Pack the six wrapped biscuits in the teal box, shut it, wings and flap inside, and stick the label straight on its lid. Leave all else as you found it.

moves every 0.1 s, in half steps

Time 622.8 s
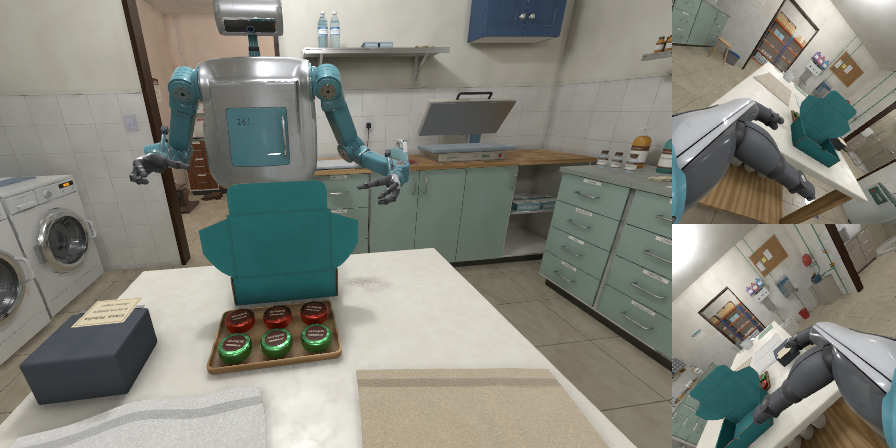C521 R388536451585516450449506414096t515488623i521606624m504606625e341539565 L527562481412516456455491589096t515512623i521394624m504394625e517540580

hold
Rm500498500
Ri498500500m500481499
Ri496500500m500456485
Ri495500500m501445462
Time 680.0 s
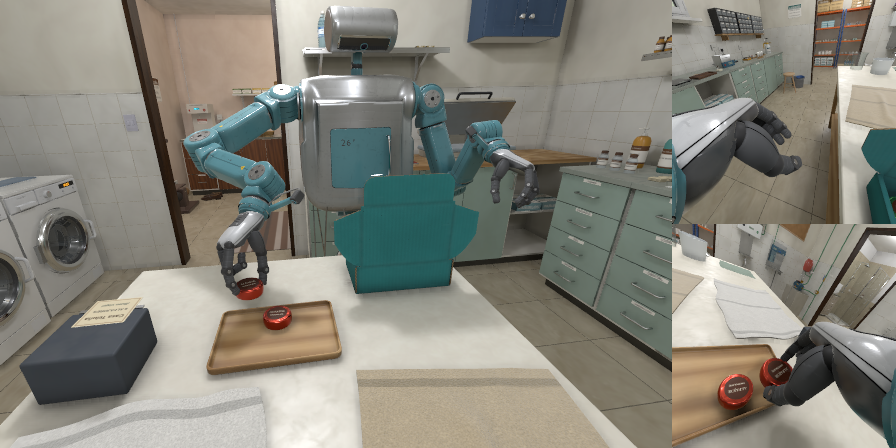C521 R460575375519592467444482419030t515514624i515575625m506544566e413525461 L602552423463578450427508568032t515477625i521430625m504430625e601567518

R553488552500462500500t501512499m500500497
R555494553502462500500
R555494553502462499500
R555492553500460498500m500501499
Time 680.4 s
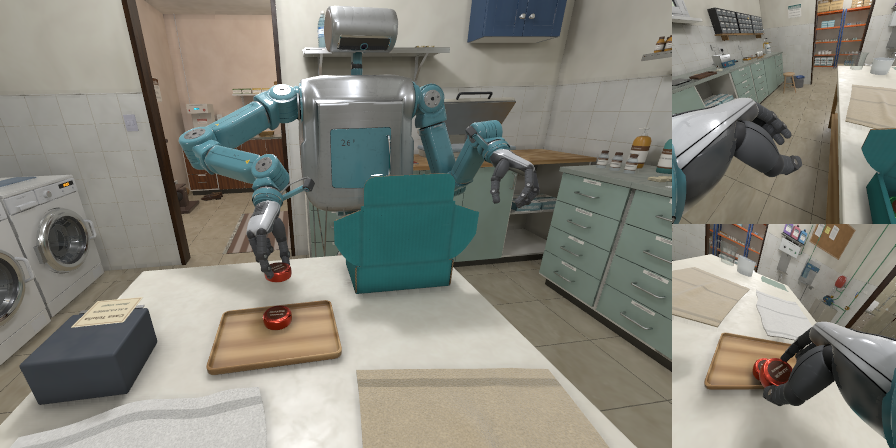C521 R471573386527593474468483407030t515514624i515574625m506544564e408523465 L602552423463578450427508568032t515477625i521430625m504430625e601567518

R553492552500460500500e483486510
R555492553500460500500e486486507
R555492553500462498500e490488506
R555494551500462498500
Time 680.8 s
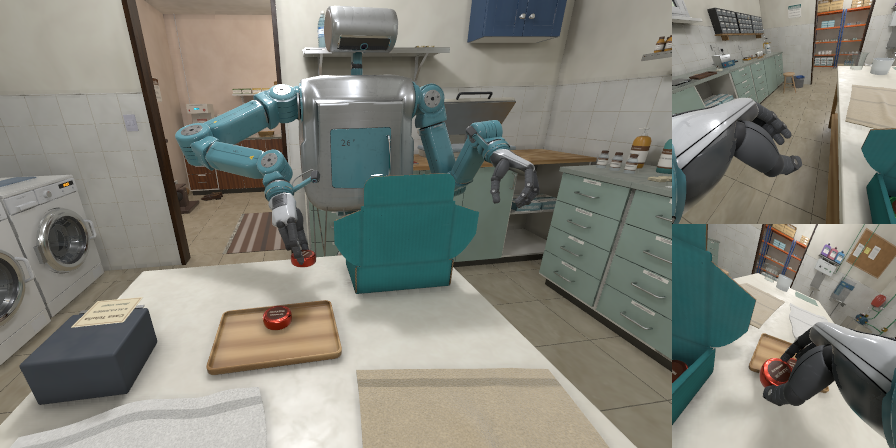C521 R483571397533592482495482402030t515514624i515574625m506545563e405521467 L602552423463578450427509568032t515477625i521430625m504430625e601567518

R556494547500460500500
R562496542502460500500
R565498535502462500500
R569498528500462498500
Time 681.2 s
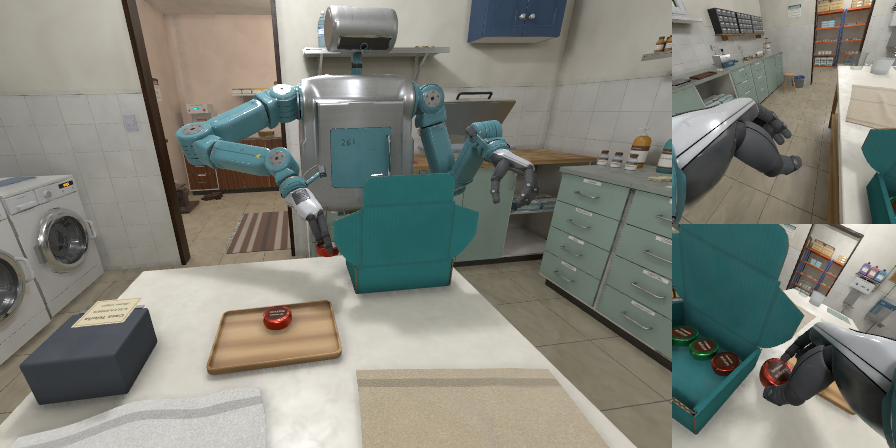C521 R497571406537593492523483404030t515514624i515574625m506545563e407520465 L602552423463579450427508568032t515477625i521430625m504430625e601567518

R572500524500460498500
R573500520500460500500e534490463
R574502518500462500500e541486459
R576502517500462500500
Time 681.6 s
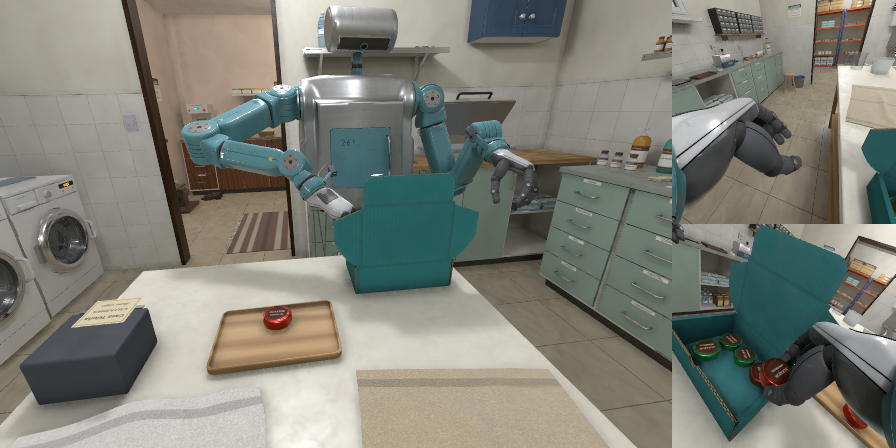C521 R512571411538593503549483415030t515514624i515574625m506545563e414519458 L602552423463579450427509568032t515477625i521430625m504430625e601567518

R577500515500462500500
R577500515500462500500
R576502517500462498500t502513498
R576502517500460498500
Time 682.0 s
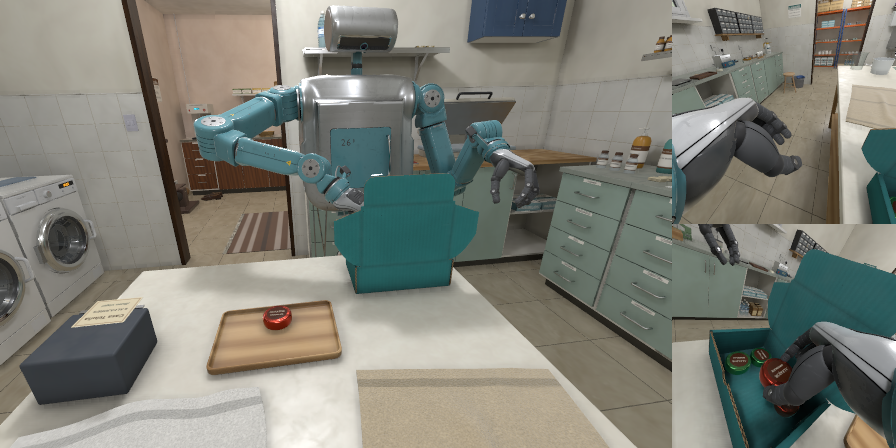C521 R528572415536592513571483432030t516514624i515575625m506545563e425515449 L602552423463579450427509568032t515477625i521430625m504430625e601567518

R561500513500470500500
R530498505500486500500
hold
R498500501
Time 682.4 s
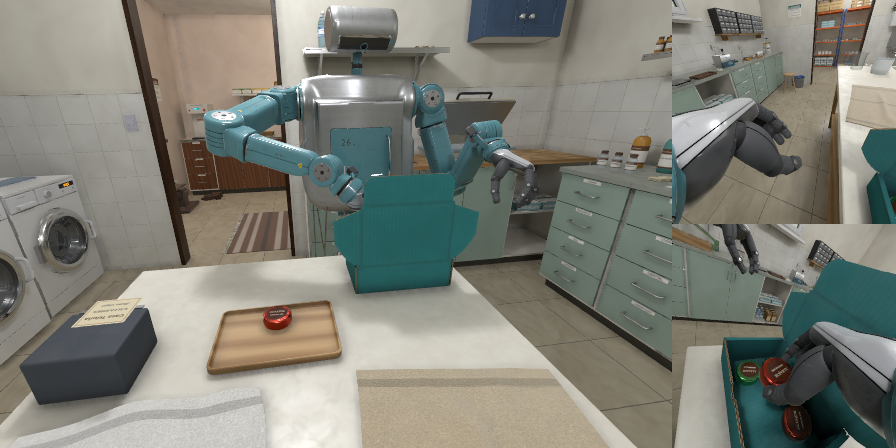C521 R534571416534592517577482439030t516514624i515575625m506545563e433512445 L602552423463579450427509568032t515477625i521430625m504430625e601567518

R500500500500500500500
hold
R500500500
R500506502
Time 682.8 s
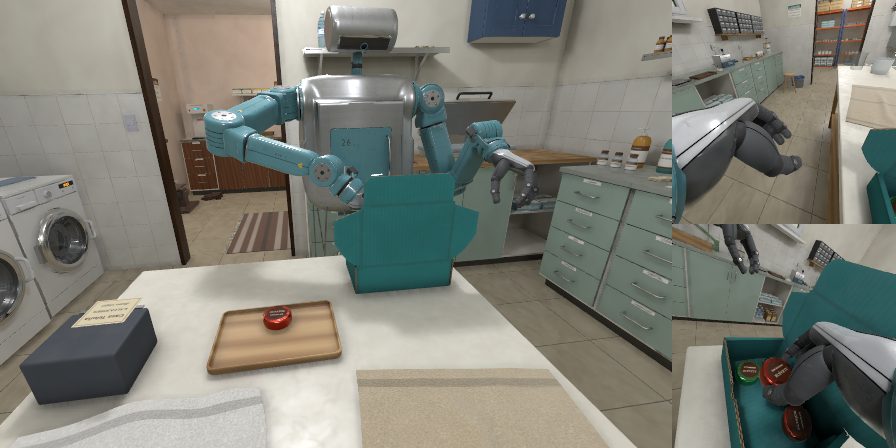C521 R534572416534592517577482439030t516514624i515575625m506545563e433512445 L602552423463579450427508568032t515477625i521430625m504430625e601567518

R498536508
R498566516e507532506
R498574516
R499562512
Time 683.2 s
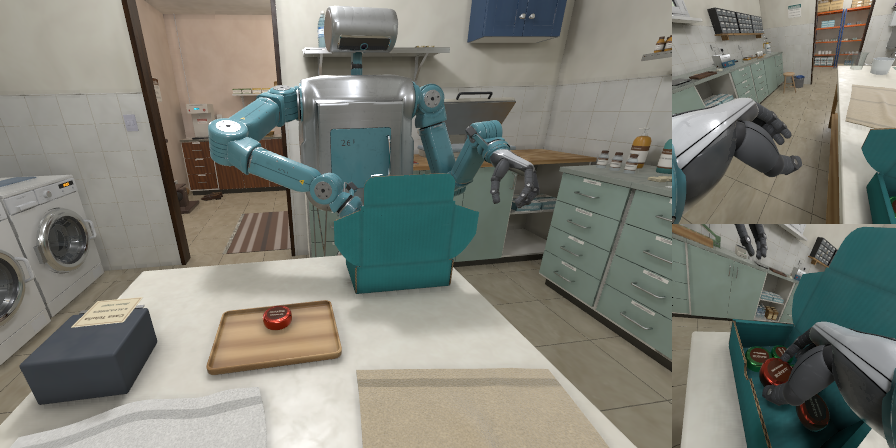C521 R534584418534592517577483439030t516514624i515575625m506545563e434518446 L602552423463579450427508568032t515477625i521430625m504430625e601567518

R498548508
R499538504
R500522502t500512499
hold
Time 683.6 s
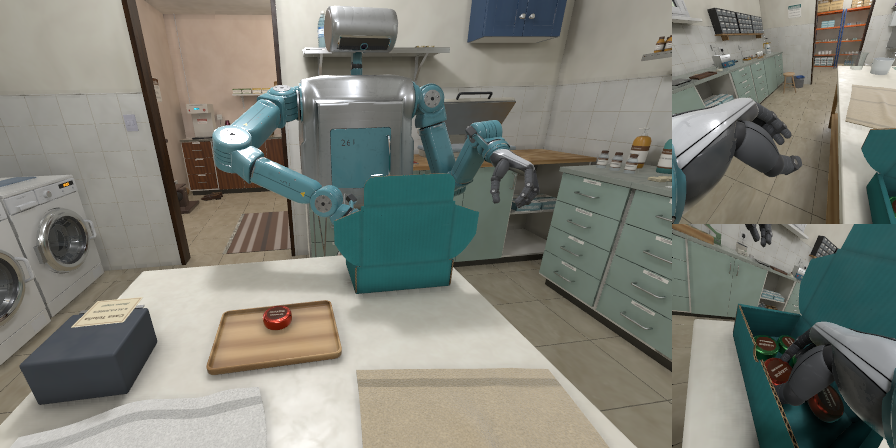C521 R534590419534592517577482439030t516515624i515575625m506545563e435523448 L602552423463578450427509568032t515477625i521430625m504430625e601567518

hold
Rt500509499i501491499
Rt500503500i500497500
Rt500499500i500501500
Rt500498500
Rt500498500i500501500
Rt500497500i500501500
Rt499493500i500506500m500500502
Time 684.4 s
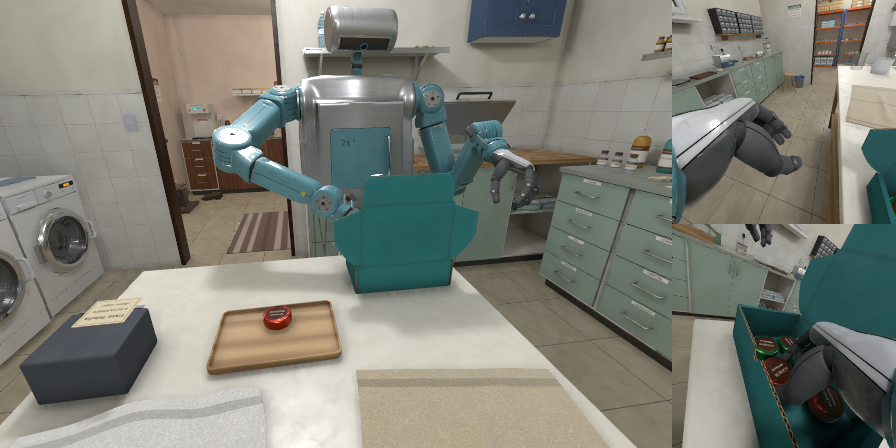C521 R534590419534592517577482439033t516514624i514578625m506545563e435523448 L602552423463579450427508568032t515477625i521430625m504430625e601567518

Rt499491500i501509500m500499506
Rt499490500i501507500m500500506
Rt498491500i500502500m500500506
R498500500t498492500m500500505
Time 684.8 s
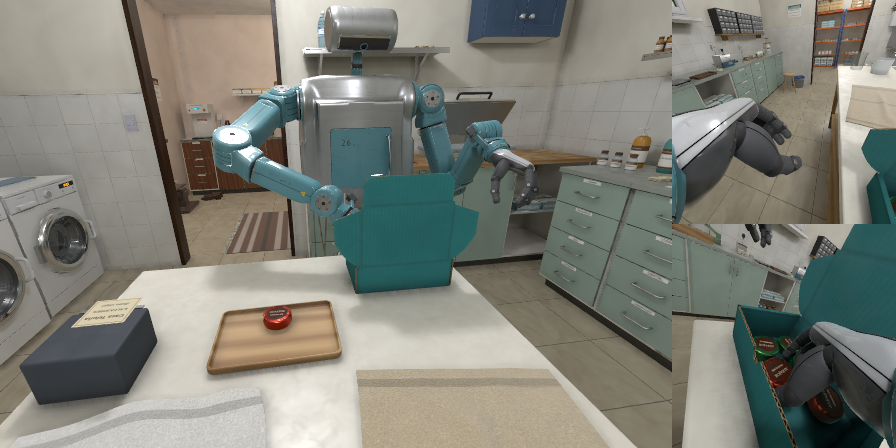C521 R534590419534592517577482439042t516508624i515586625m506544570e435523447 L602552423463578450427508568032t515477625i521430625m504430625e601567518

R497474497i500499500m500499504
R493444494
R489416487t499502500
R478414482499500504500t500505500m500500501
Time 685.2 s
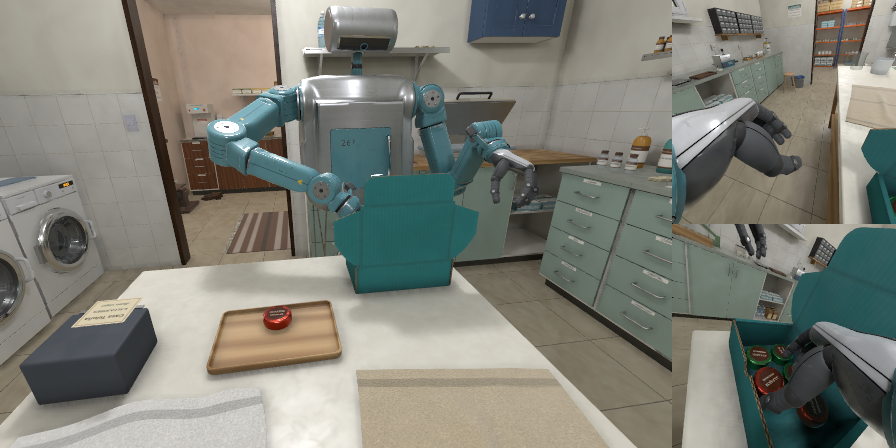C521 R532580418534592517577482439047t514503624i515585625m506543573e432517447 L602552423463578450427508568032t515477625i521430625m504430625e601567518

R449434483498500508500t501506500e458440502
R417462487496500509500e438448517
R397480491496500509500
R395484492498500510500
